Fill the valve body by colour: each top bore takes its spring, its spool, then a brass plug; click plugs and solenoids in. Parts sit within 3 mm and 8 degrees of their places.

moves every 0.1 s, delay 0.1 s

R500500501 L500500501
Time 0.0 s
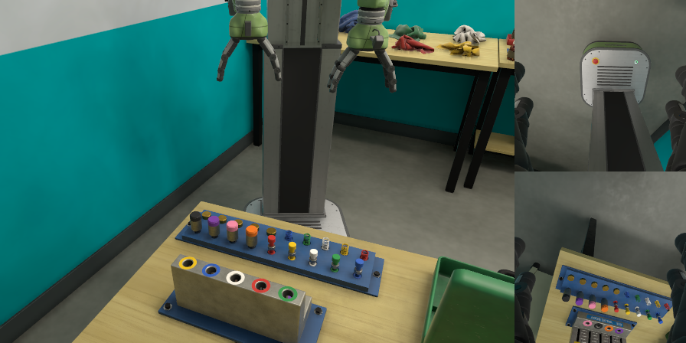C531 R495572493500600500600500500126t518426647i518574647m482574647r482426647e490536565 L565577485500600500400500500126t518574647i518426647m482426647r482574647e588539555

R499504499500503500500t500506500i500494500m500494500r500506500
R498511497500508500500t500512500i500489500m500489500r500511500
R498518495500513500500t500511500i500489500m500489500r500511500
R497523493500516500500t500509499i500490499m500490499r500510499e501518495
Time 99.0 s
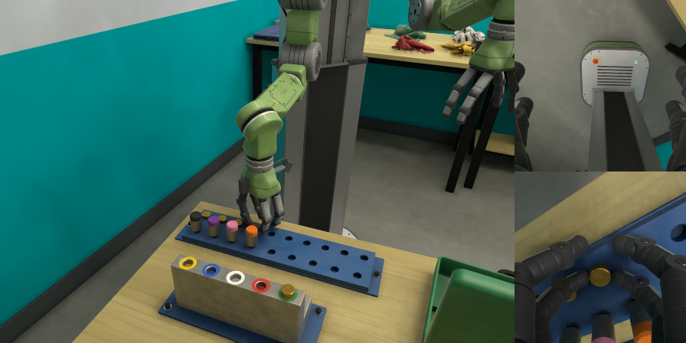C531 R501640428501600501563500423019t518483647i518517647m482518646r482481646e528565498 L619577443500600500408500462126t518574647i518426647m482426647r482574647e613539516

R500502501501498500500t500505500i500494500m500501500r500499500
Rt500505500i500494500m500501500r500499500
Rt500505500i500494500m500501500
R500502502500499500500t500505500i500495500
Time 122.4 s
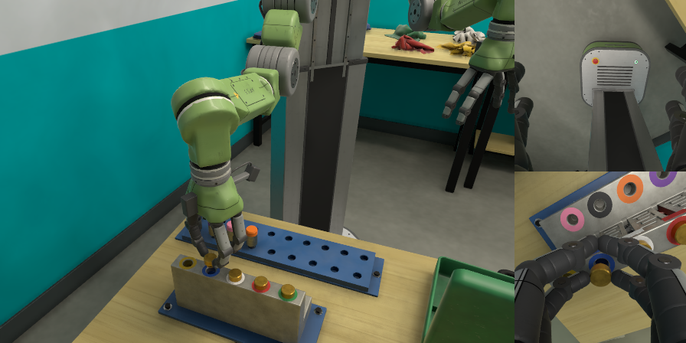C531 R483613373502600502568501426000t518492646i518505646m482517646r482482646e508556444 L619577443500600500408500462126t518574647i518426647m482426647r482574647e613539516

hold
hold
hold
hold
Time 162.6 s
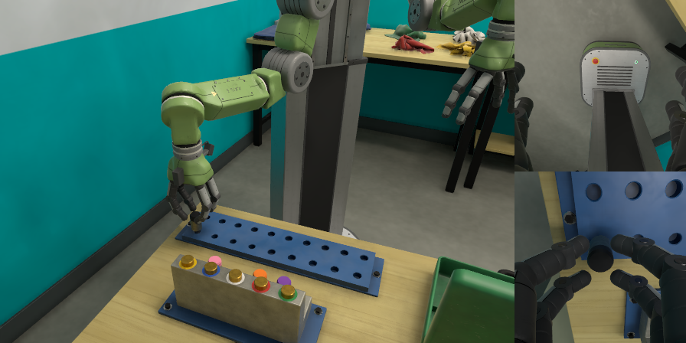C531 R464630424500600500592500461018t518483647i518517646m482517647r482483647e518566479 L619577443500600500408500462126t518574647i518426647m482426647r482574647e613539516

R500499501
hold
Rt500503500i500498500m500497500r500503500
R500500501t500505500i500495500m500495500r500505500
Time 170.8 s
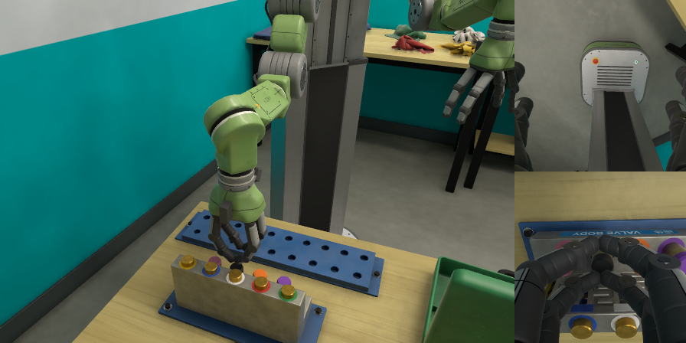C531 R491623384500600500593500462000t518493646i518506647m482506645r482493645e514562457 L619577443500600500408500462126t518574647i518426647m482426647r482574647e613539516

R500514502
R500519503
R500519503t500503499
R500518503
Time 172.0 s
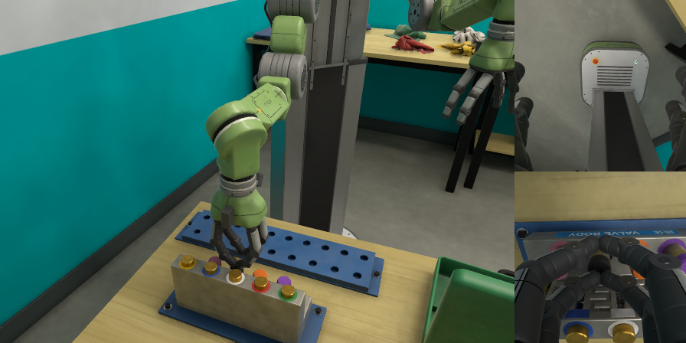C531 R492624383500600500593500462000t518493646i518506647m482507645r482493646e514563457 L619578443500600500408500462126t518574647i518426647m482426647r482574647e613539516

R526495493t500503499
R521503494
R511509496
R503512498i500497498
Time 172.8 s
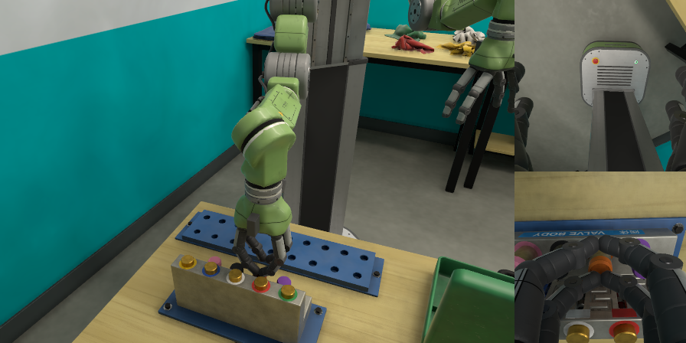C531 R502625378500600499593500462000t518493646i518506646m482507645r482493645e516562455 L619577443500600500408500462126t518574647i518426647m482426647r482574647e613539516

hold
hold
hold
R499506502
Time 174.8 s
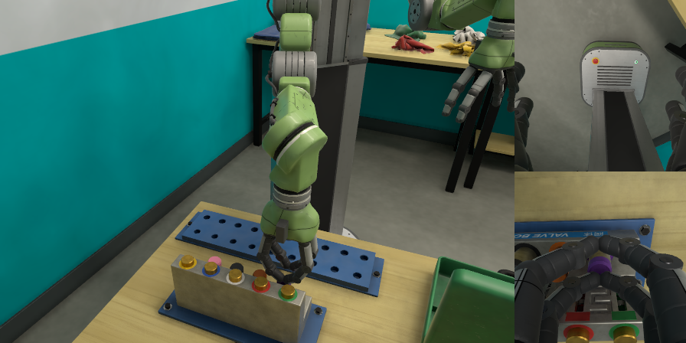C531 R513626374499600497593499462000t518493646i518506646m482506644r482493644e519561452 L619577444500600500408500462126t518574647i518426647m482426647r482574647e613539516

R499489502t500486505i500514505m500515507r500487507
R500470505t500457507i500547507m500547508r500454508
R502453510t500436500i500566501m500565501r500435501
R506453526t500449495i500555495m500554495r500446495
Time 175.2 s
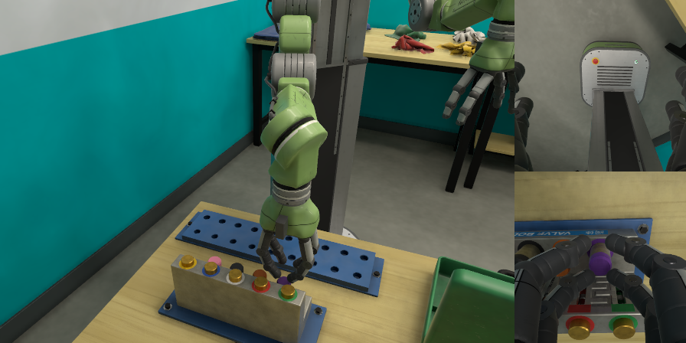C531 R513623375500600499593500462012t518485649i518512649m482513649r482487648e519561452 L619578443500600500408500462126t518574647i518426647m482426647r482574647e613539516

R510461540t500472494m500530493r500470493
R512470548t500491497i500511496m500511496
R512476549m500503499r500497499
R512479549t500501500i500500499
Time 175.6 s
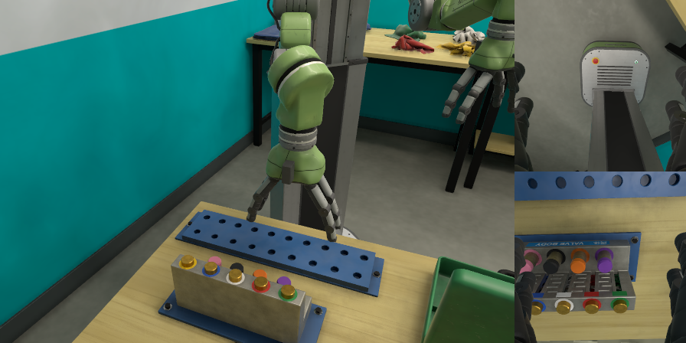C531 R516604389500600499593500462126t518425647i518575647m482575647r482426647e520561463 L619577443500600500408500462126t518574647i518426647m482426647r482574647e613539516

R512480547m500499500
R510483538m500499500
R507487528m500499500r500501500
R504493516
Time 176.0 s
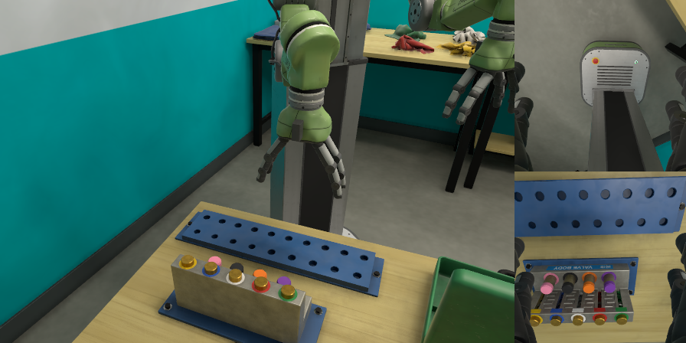C531 R521596407500600499593500462126t518425647i518574647m482574647r482425647e521560479 L619577443500600500408500462126t518574647i518426647m482426647r482574647e613539516

hold
Ri500499500
hold
hold
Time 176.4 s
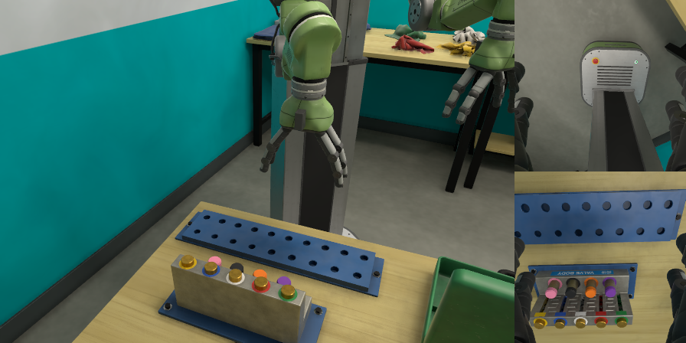C531 R522594410500600500593500462126t518426647i518574646m482574647r482426647e521559482 L619577443500600500408500462126t518574647i518426647m482426647r482574647e613539516

hold
hold
R499500502
hold
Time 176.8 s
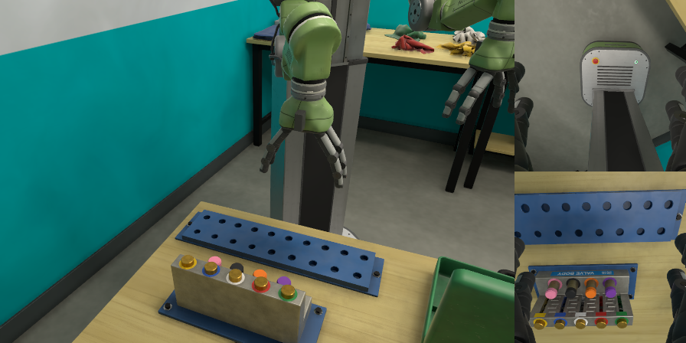C531 R522594410500600500593500462126t518426647i518573646m482574647r482426647e521559482 L619577443500600500408500462126t518574647i518426647m482426647r482574647e613539516

hold
hold
hold
hold
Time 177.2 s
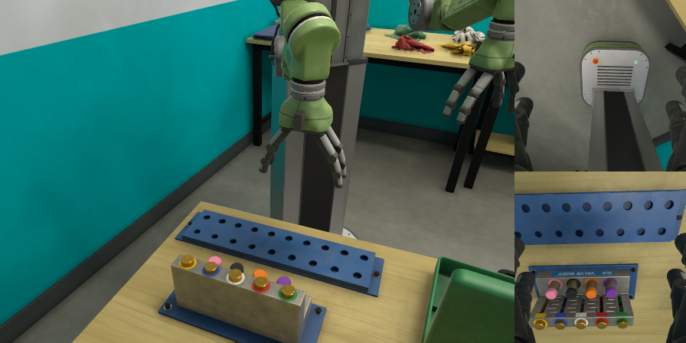C531 R521595411500600500593500462126t518426647i518573646m482574647r482426647e521559483 L619577443500600500408500462126t518574647i518426647m482426647r482574647e613539516

hold
hold
hold
hold
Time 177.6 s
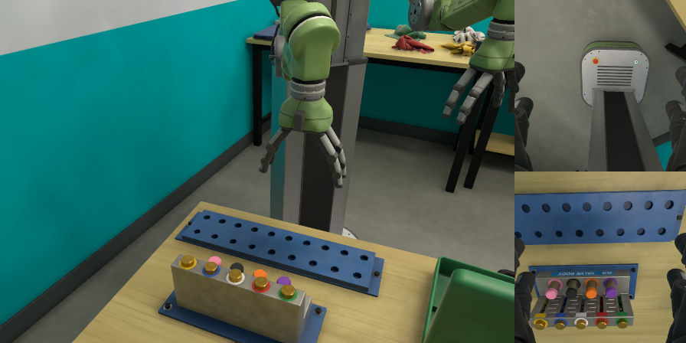C531 R521595411500600500593500462126t518426647i518573646m482574647r482426647e521559483 L619577443500600500408500462126t518574647i518426647m482426647r482574647e613539516

done
